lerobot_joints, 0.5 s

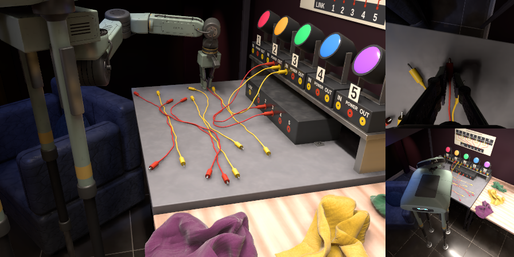R joints -50 101 94 94 -92 -90 -114, 779 65 22, 6 17 -98, 94 -35 0, 12. Torso joints 619. Base. Camera -224 -979 516, 60 67 -44, 75 -66 0
{"j1.pos": -49.8, "j2.pos": 101.4, "j3.pos": 93.8, "j4.pos": 94.4, "j5.pos": -91.8, "j6.pos": -89.7, "j7.pos": -113.7, "grip.pos": 10, "t1.pos": 618.7, "forward.pos": 0.0, "left.pos": 0.0, "turn_left.pos": 0.0}

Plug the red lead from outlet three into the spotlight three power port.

{"j1.pos": -49.7, "j2.pos": 104.4, "j3.pos": 91.5, "j4.pos": 93.5, "j5.pos": -94.9, "j6.pos": -91.8, "j7.pos": -112.4, "grip.pos": 0, "t1.pos": 618.0, "forward.pos": 0.0, "left.pos": 0.0, "turn_left.pos": 0.0}
